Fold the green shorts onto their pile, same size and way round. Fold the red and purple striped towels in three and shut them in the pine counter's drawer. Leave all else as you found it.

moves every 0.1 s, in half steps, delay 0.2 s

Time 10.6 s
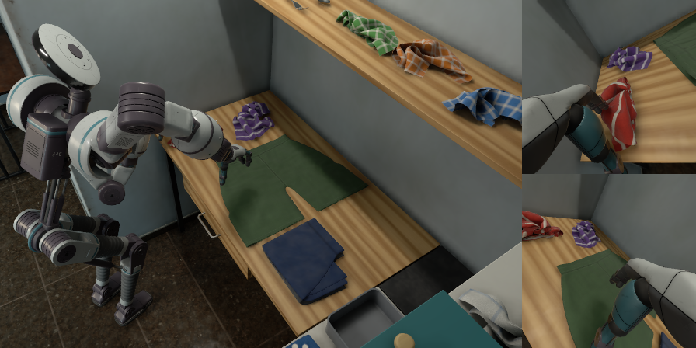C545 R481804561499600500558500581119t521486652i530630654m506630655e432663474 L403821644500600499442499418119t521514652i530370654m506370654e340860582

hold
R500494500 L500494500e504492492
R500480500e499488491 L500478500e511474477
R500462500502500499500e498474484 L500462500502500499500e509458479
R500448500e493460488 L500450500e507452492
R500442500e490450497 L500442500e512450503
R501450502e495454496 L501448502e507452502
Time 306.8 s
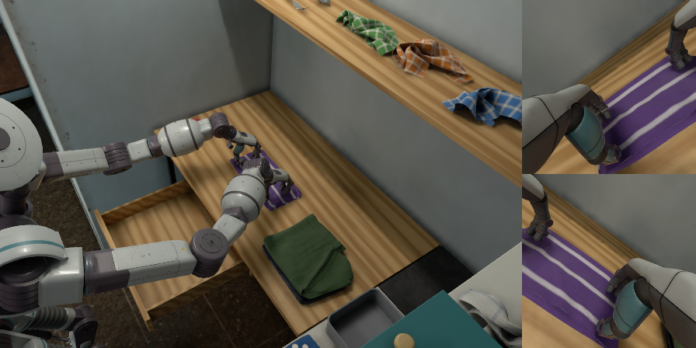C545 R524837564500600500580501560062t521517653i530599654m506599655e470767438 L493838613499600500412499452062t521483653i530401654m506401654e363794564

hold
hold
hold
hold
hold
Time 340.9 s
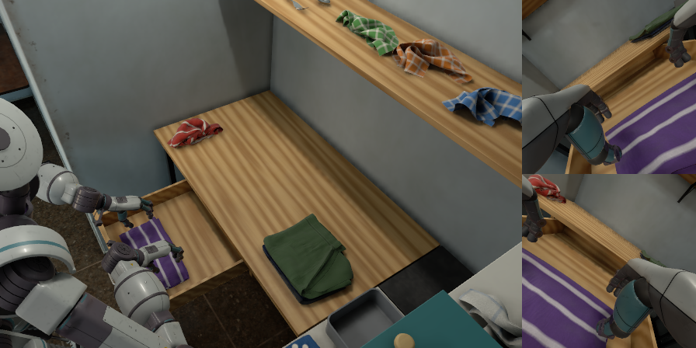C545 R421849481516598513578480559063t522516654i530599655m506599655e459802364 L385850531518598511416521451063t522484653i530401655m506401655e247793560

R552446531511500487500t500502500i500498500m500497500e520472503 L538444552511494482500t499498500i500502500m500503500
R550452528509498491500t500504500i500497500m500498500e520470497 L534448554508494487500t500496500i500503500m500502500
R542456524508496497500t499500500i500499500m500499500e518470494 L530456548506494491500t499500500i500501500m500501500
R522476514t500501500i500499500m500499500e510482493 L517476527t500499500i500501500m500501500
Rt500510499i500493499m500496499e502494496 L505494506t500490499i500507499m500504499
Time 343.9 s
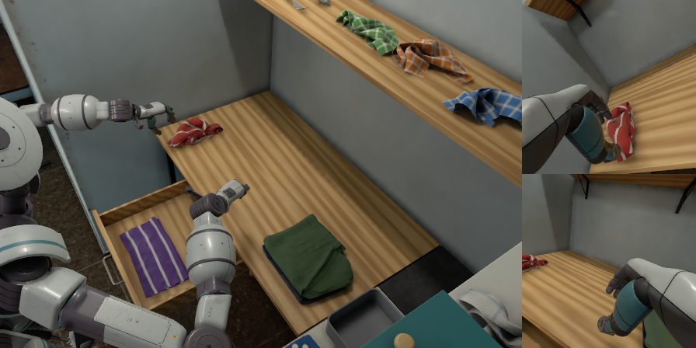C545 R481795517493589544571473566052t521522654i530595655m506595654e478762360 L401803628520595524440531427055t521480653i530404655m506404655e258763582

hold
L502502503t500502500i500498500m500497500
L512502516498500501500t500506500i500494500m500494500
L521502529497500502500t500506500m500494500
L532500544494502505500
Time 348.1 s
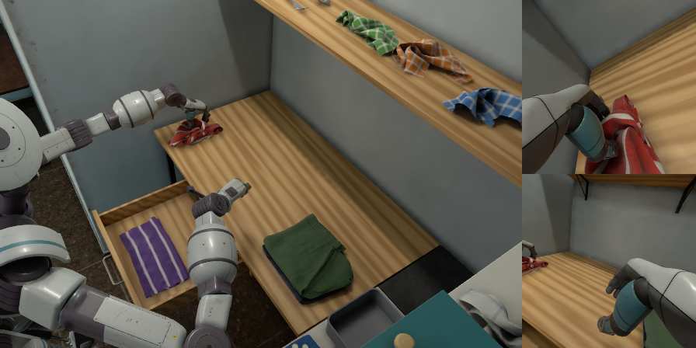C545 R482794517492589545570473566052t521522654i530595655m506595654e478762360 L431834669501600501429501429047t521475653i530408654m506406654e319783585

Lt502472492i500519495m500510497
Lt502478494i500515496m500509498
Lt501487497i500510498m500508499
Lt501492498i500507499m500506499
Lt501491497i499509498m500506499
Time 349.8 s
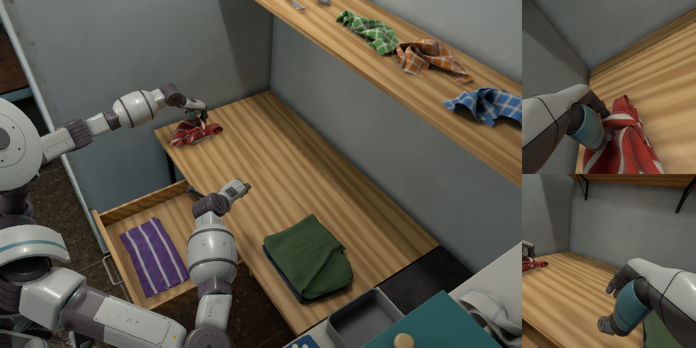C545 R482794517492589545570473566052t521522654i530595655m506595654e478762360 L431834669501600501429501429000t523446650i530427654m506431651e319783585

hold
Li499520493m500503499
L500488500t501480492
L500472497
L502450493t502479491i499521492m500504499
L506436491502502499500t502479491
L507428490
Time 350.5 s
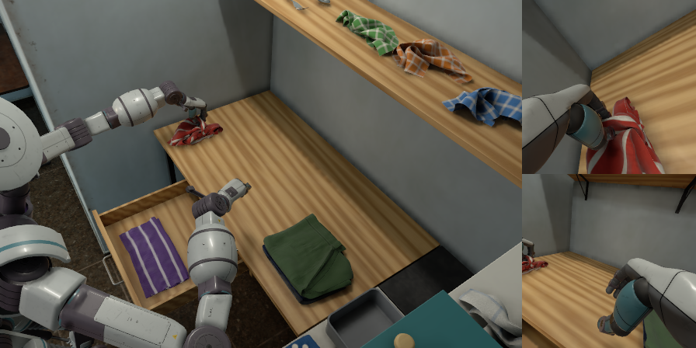C545 R482794517492589545570473566052t521522654i530595655m506595654e478762360 L432830669501600501430501429000t523446651i529428655m506432652e318782586

L508430487502502499500t502478490i500522491m500504498
L508430487503504498500
L508430487502506496500
L510430483502506496500e493478510
L513432481504504495500e493478510
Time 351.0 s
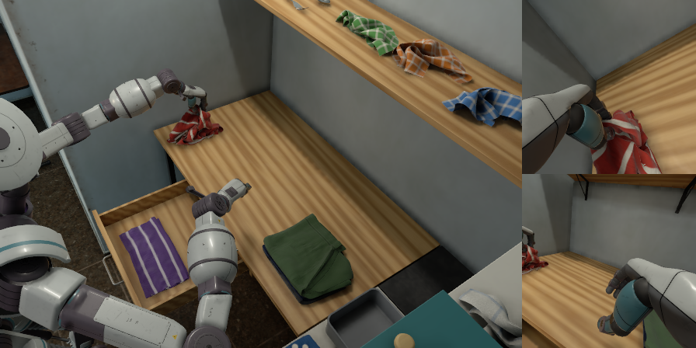C545 R482794517492589545570473566052t521522654i530595655m506595654e478762360 L434811666503600503428504431000t523446651i530428655m506432652e317778588

L515432479504506495500
L515432479504506495500
L516434478504506495500m501504498
L517434475504506495500
L518434474504506495500
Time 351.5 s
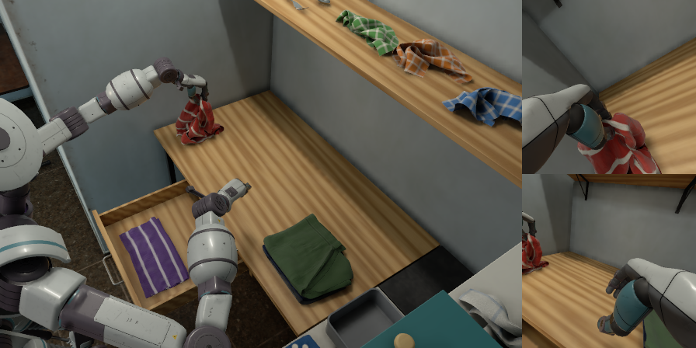C545 R482794517492589545570473566052t521522654i530595655m506595654e478762360 L438793661508599507425510435000t523446651i530428655m506432652e315772590

L520434473504506495500
L522434472504506495500
L522436472504504495500
L522436472504504495500
L520436470504506495500
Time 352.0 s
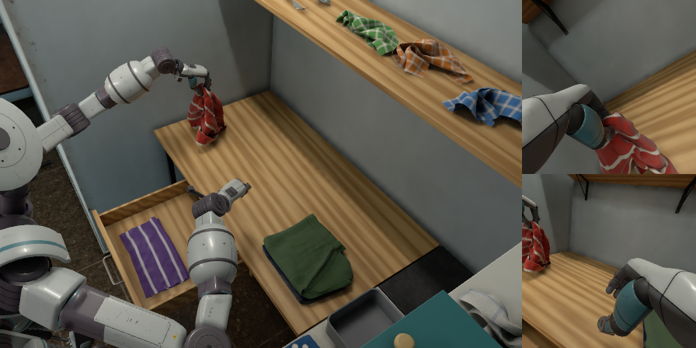C545 R482794517492589545570473566052t521522654i530595655m506595654e478762360 L443775654513599510422516440000t523446651i530428655m506432652e318769591

L520436470504506495500e514478505
L523436471504506495500
L523438471504506495500
L524442468504506495500
L524440468502506493500
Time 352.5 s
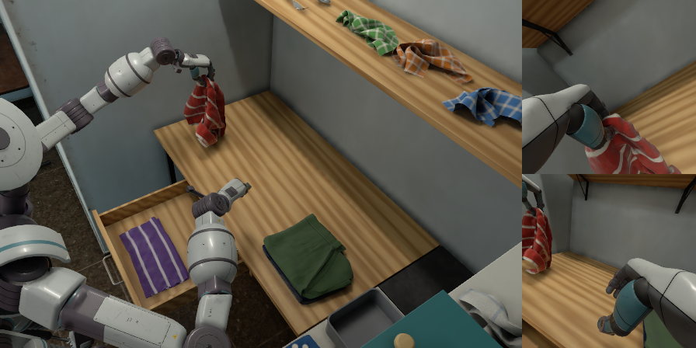C545 R482794517493589545570473566052t521522654i530595655m506595654e478761360 L449757646518597513420522445000t523446651i530428655m506432652e322764592

L523440471502508493500
L523442471502508493500
L524442468504508492500
L525442467504508492500
L525442467504508492500
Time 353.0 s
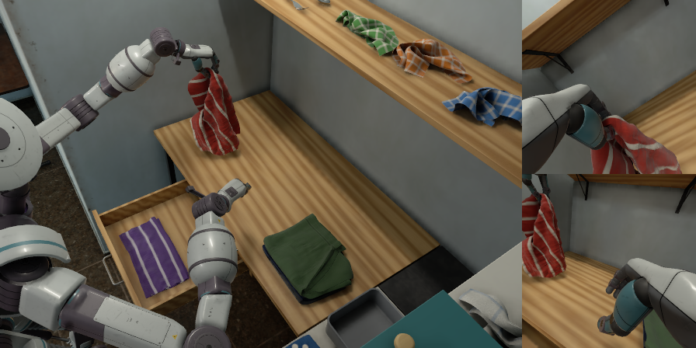C545 R482794517492589545570473566052t521522654i530595655m506595654e478762360 L456741638525596514418529451000t523446651i530428655m506432652e328760593

L525442467504508492500
L527446466502508493500e524480500
L530444466502508493500e524478500
L529446464504510492500
L530446463503510490500
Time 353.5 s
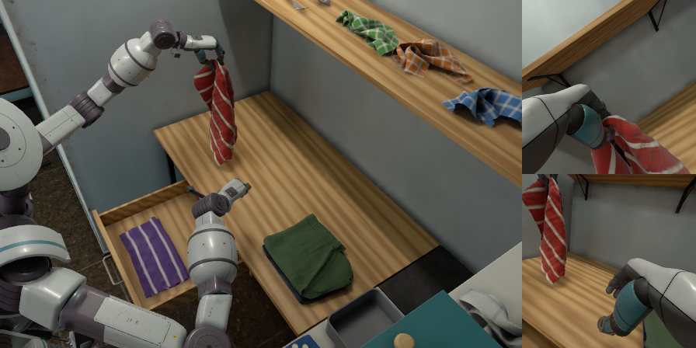C545 R482794517492589545570473566052t521522654i530595655m506595654e478762360 L463726629532593516417536458000t523446651i530428655m506432652e335755592

L530446463503508490500
L532448462504508492500
L532448459504508492500
L532448462504508492500
L533450461504508492500
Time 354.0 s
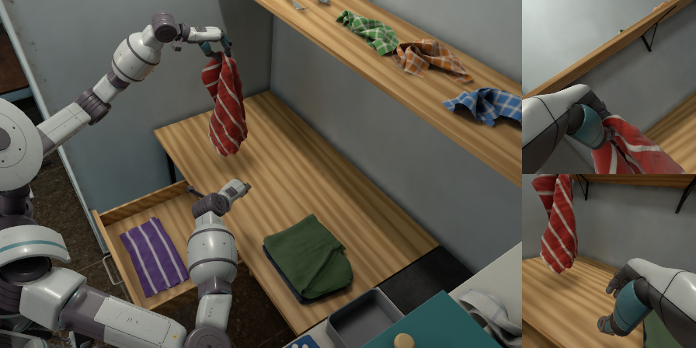C545 R482794517493589545570473566052t521522654i530595655m506595654e478762360 L472711619541590516417544466000t523446651i530428655m506432652e343750591

L529456464502508493500
L523466471501506494500
L514480485502504496500
L504492495
hold
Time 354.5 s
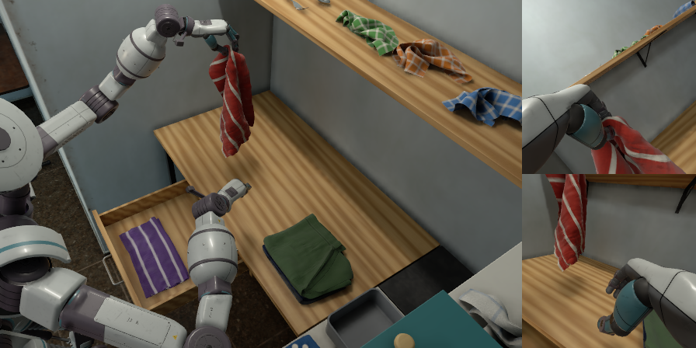C545 R482794517492589545570473566052t521522654i530595655m506595654e478762360 L479700610546587515417549472000t523446651i530428655m506432652e352746589

hold
hold
hold
hold
hold
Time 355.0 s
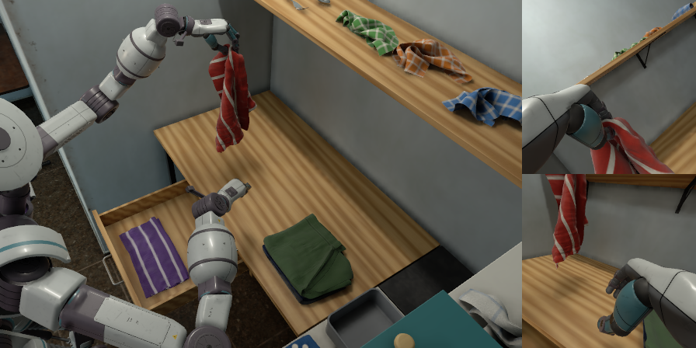C545 R482794517492589545570473566052t521522654i530595655m506595654e478762360 L480699609547587515417550473000t523446651i530428655m506432652e352745588

hold
hold
hold
hold
hold
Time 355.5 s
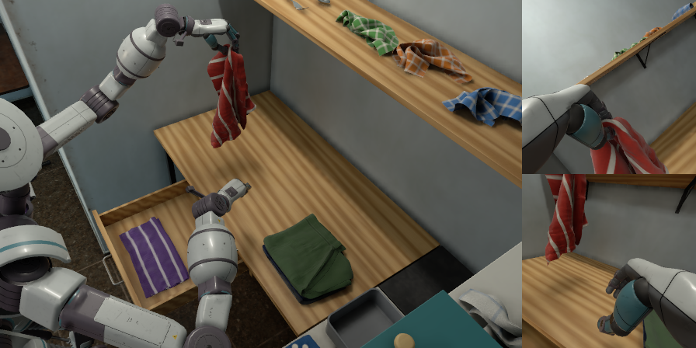C545 R482794517492589545570473566052t521522654i530595655m506595654e478762360 L480699609547587515417550473000t523446651i530428655m506432652e352745588

hold
hold
hold
hold
hold
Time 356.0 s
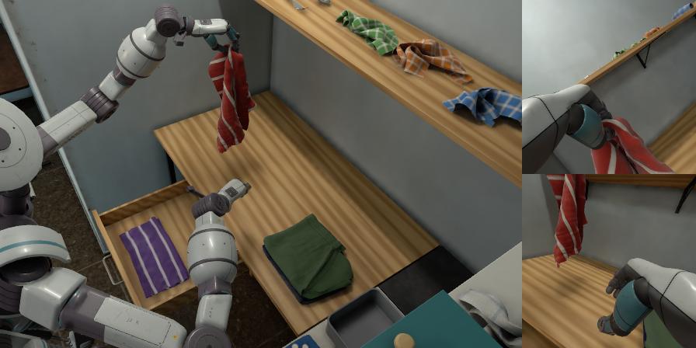C545 R482794517492589545570473566052t521522654i530595655m506595654e478762360 L480699609547587515417550473000t523446651i530428655m506432652e352745588

hold
hold
hold
hold
hold
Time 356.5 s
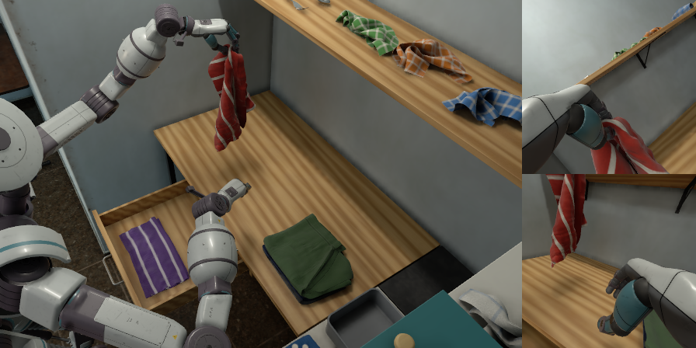C545 R482794517492589545570473566052t521522654i530595655m506595654e478762360 L480699609547587515417550473000t523446651i530428655m506432652e352745588

hold
hold
hold
hold
hold
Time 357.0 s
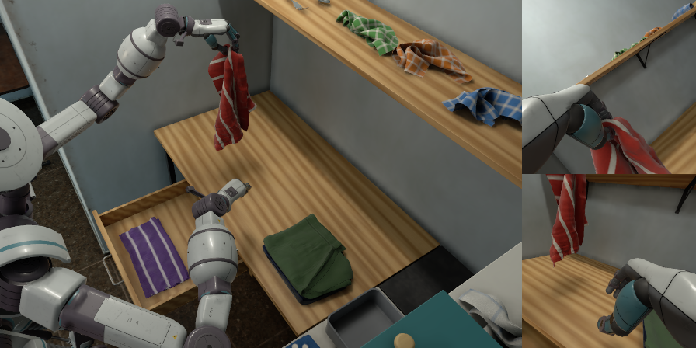C545 R482794517492589545570473566052t521522654i530595655m506595654e478762360 L480699609547587515417550473000t523446651i530428655m506432652e352745588

hold
hold
hold
hold
hold
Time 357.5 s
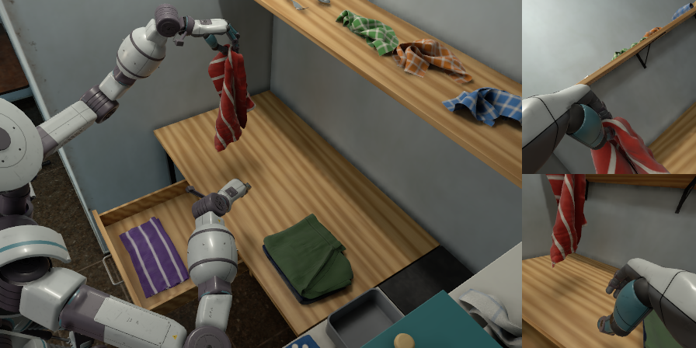C545 R482794517492589545570473566052t521522654i530595655m506595654e478762360 L480699609547587515417550473000t523446651i530428655m506432652e352745588

hold
hold
hold
hold
hold
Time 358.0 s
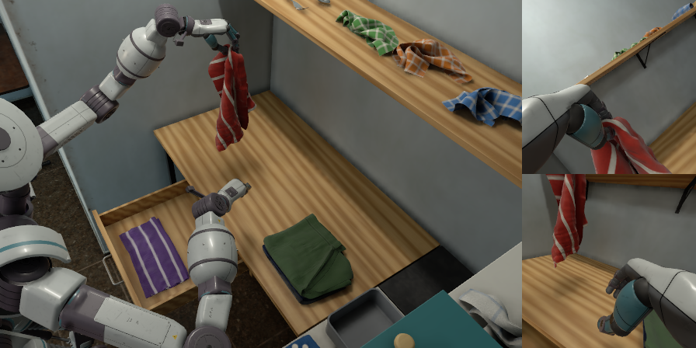C545 R482794517492589545570473566052t521522654i530595655m506595654e478762360 L480699609547587515417550473000t523446651i530428655m506432652e352745588

hold
hold
hold
hold
hold
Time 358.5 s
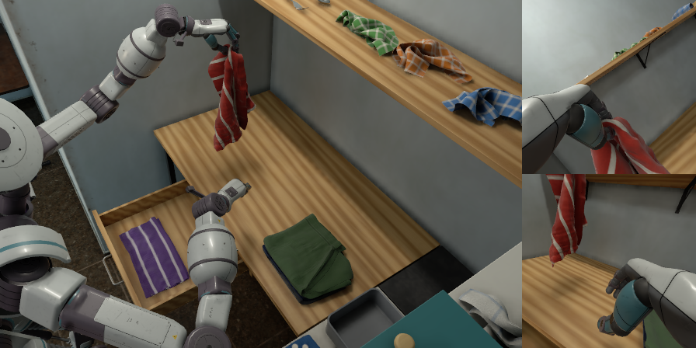C545 R482794517492589545570473566052t521522654i530595655m506595654e478762360 L480699609547587515417550473000t523446651i530428655m506432652e352745588

hold
hold
hold
hold
hold
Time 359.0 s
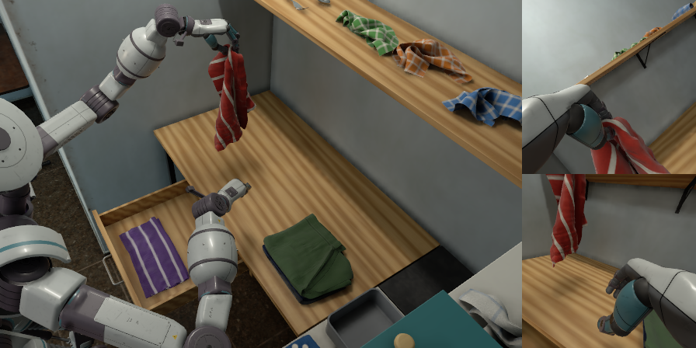C545 R482794517492589545570473566052t521522654i530595655m506595654e478762360 L480699609547587515417550473000t523446651i530428655m506432652e352745588

hold
hold
R502498503504500505500t500501499i500498500m500498500 L503492498500498500500
R506496505508500511500 L505482494
R510492507513500518500t500501500i500499500m500499500 L508474487500496500500
R513490511518498521500 L508470484500494500500
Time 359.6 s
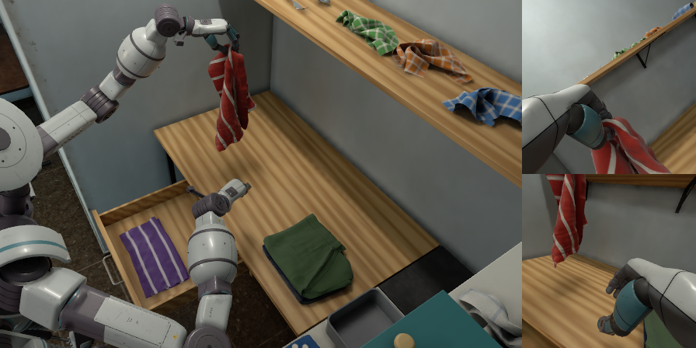C545 R482794518491589545571473565052t521522654i530594655m506594654e478762360 L480698609547587516418550473000t523446651i530428655m506432652e353745588

R512490513522498524500 L508466484500494500500
R512492513522500524500 L509466486500496500500
R511492515519500523500e495508494 L511466485500496500500
R512492516519500523500 L509468486500494500500
R510490517519500523500 L509470486500494500500
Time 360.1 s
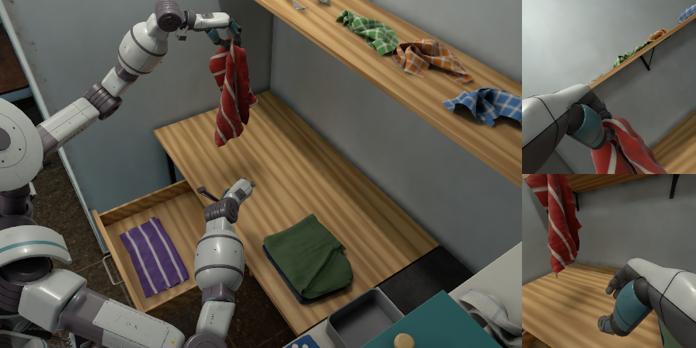C545 R484791521475577559575477562050t521523653i530593655m506593654e477765357 L482690605547587517419550469000t523446651i530428655m506432652e357739587

R507494517520500525500 L510472483500494500500
R509490519522500524500 L510470483
R509494519521498522500 L509470486502496499500
R510494520519498523500 L509472486500494500500
R508492521519500523500t500501500i500499500m500499500 L509472486500494500500
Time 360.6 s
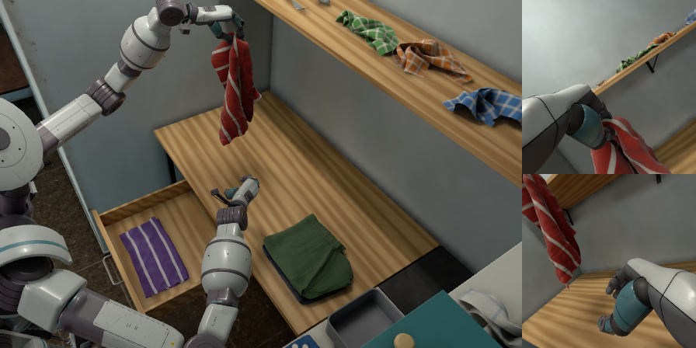C545 R486788527459558571579484559050t521523653i530593655m506593654e476769358 L485682601545587519420549466000t523446651i530428655m506432652e363733584

R508490521521500522500t500504500i500498500 L508472484500494500500e514472492
R508492521521502522500t500501500i500499500 L509476486e510476493
R508492521523504521500 L511474485502496499500
R505494521524504520500 L511476485502494499500
R505496524524504520500 L510476483500494500500
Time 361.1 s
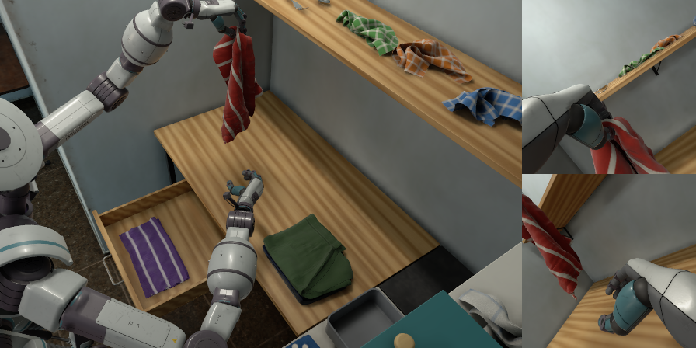C545 R488784533449534579582490557046t522525654i530592655m506592654e476771362 L487675598544587522422549462000t523446651i530428655m506432652e367726582

R506492525526506518500 L510474483500496500500
R502494526525506517500 L511478485500496500500
R504496526523506518500 L509478486500496500500
R504492529524506520500e474566536 L508476484499494498500
R503494528524506520500e469568540 L510478483
